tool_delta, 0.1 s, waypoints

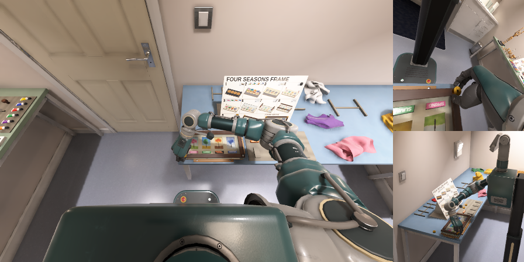R -62 660 209, -1 100 1, -51 0 -86, 20, tips 15 29 125, 24 63 125, 6 64 125, -10 40 66, -22 39 60. Base. Head 0 62. Camera 1495, 0 88 47, 100 0 0

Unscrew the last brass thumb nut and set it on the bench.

R499499502500501448497t500501500i500500500m500497499r500500498l500500500 B500500500 E498499
